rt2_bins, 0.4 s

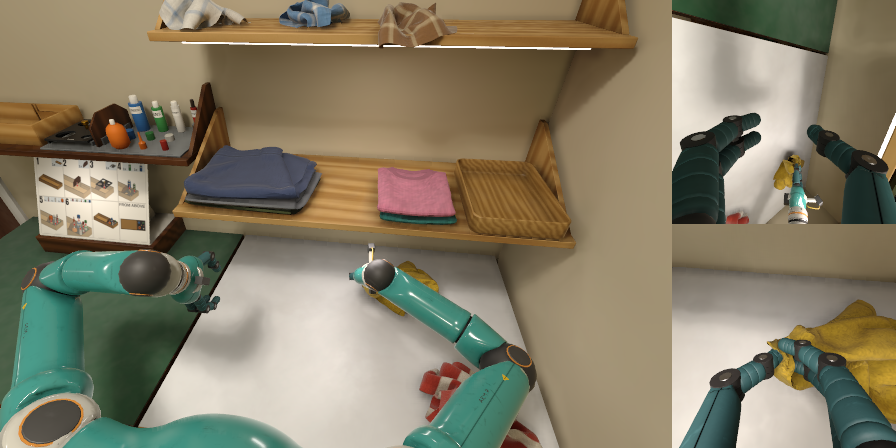R 661 -160 881, 68 16 -71, 21 -98 -2, 0, tips 0 -8 145, 12 2 147, -12 10 145. L 434 169 1042, 64 -1 -77, 77 0 64, 51, tips 0 35 146, 12 -33 146, -12 -33 147. Base. Camera -51 -179 1601, 79 11 -60, 14 -99 -1

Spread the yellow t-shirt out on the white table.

0 79 158 153 127 126 150 255 128 128 128 128 128 128 128 128 128 128 128 128 128 128 128 153 128 128 128 128 128 128 128 128 128 128 128 128
